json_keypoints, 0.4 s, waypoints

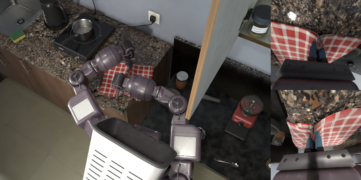R 606 326 954, 31 14 -94, -42 91 0, 4. L 775 390 948, 0 0 -100, 39 -92 0, 5. Camera -91 -282 2383, 43 32 -85, 54 -84 -5
{"right": {"points": [567.9, 308.9, 1066.9, 610.5, 315.3, 954.3, 600.6, 336.9, 954.3]}, "left": {"points": [774.3, 390.2, 1068.0, 779.6, 379.0, 948.0, 769.8, 401.8, 948.0]}}

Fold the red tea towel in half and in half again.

{"right": {"points": [570.8, 311.5, 1133.7, 615.6, 314.5, 1021.8, 604.8, 335.2, 1020.4]}, "left": {"points": [772.2, 401.0, 1131.6, 780.7, 385.2, 1012.2, 769.0, 408.8, 1011.1]}}
